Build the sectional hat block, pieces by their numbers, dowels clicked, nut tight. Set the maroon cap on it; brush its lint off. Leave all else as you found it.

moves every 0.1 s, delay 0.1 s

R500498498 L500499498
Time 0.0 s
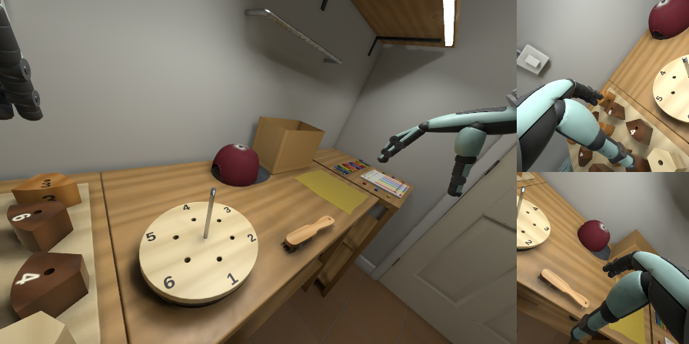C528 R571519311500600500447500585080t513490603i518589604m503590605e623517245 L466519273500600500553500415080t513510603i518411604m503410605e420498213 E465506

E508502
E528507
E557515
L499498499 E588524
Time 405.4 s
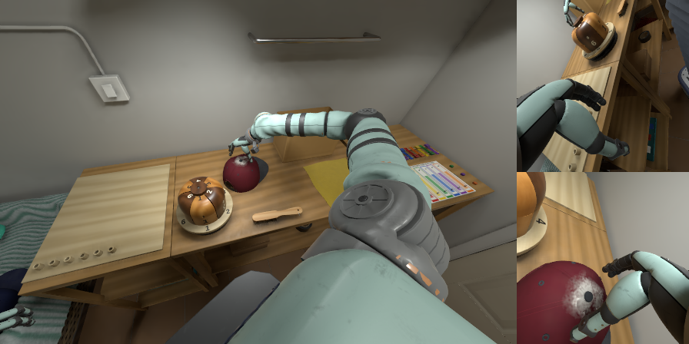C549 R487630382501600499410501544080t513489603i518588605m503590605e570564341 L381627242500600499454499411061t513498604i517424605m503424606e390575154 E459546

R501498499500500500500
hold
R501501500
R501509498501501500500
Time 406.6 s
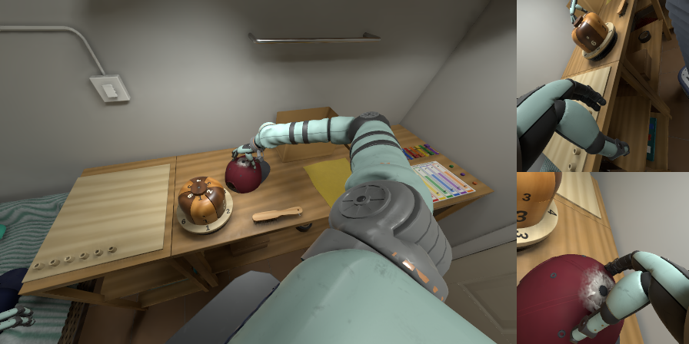C549 R492637379499600501410498543080t513489603i518591603m503593605e574565340 L381627242500600499454499411061t513498604i517424605m503424606e390575155 E459546

R522504490499496498500
R522504491499496498500m501494501
R522504491499496498500i501496501m501493501
R522504491499496498500t500501500
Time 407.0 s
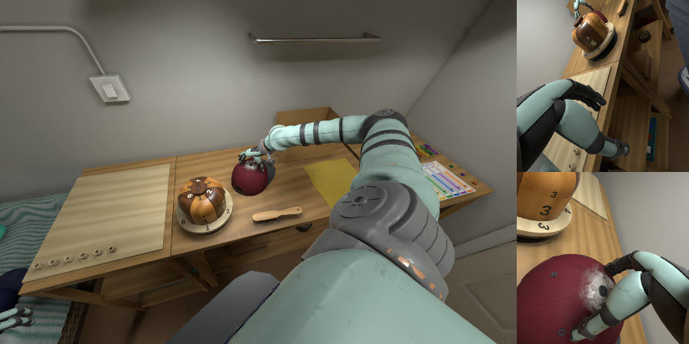C549 R500637376498600501407498538080t513489603i517591604m503592604e580561337 L381627242500600499454499411061t513498604i517424605m503424606e390575155 E459546

R521504491499496498500
R521504491499496498500t499502500i501497501m500494501
R522504491499496498500i501497501m500494501
R522504491499496498500t499503501m500494502
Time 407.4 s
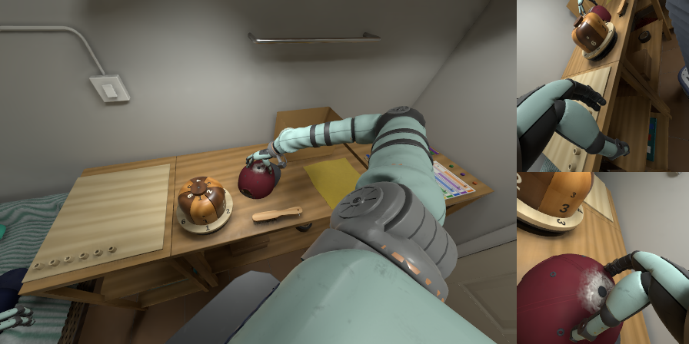C549 R508638372499600501405498532080t513489603i518589604m504591604e585558334 L381627242500600499454499411061t513498604i517424605m503424606e390575155 E459546

R522504490499496498500t499503501m500494502
R522504491499496498500t499504501
R522504491499496498500t500505501
R521504491499496498500t500505501
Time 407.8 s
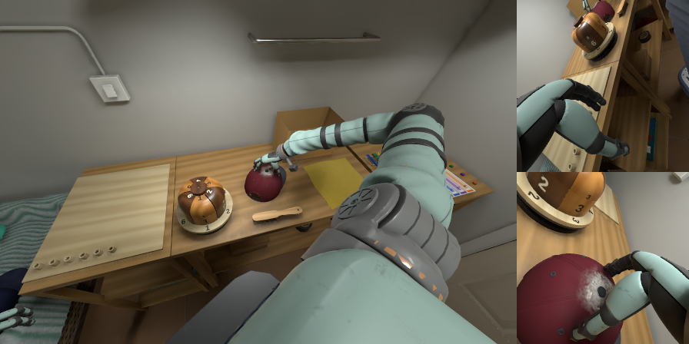C549 R516638369499600501404498527080t513490603i518589604m504590605e590554330 L381627242500600499454499411061t513498604i517424605m503424606e390575155 E459546

R520502492499496498500t500505501m500494501
R514492495t500505501
R506481498t500504500m500494501
R502475499t499499500i500502499m500499500
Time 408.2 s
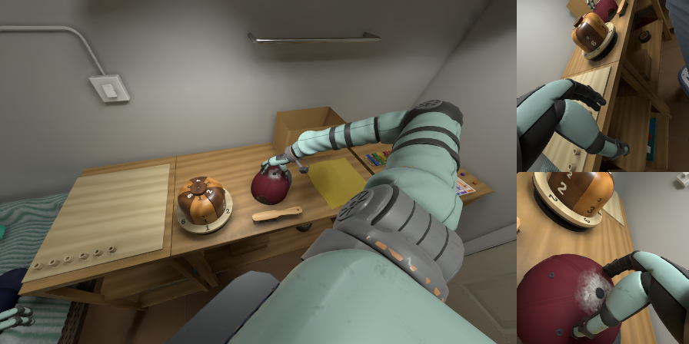C549 R523637365499600501403499523080t513494604i518586605m504587606e593550327 L381627242500600499454499411061t513498604i517424605m503424606e390575155 E459546

R501475499t500495500i499504499m500504500
R500484498i499505498m500505499
Rt500496499
Rt500498500
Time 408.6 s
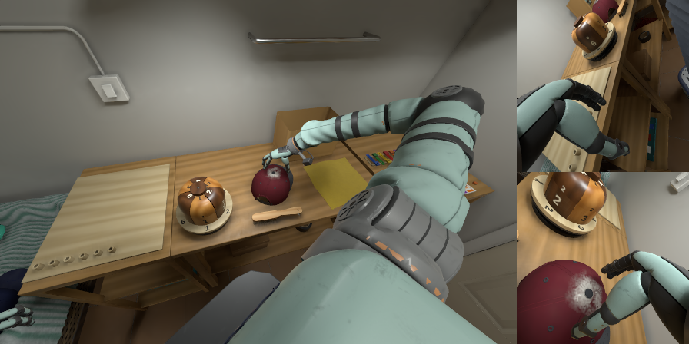C549 R523628365500600500403500523080t513491604i518586605m504588606e594543326 L381627242500600499454499411061t513498604i517424605m503424606e390575155 E459546

hold
hold
hold
hold
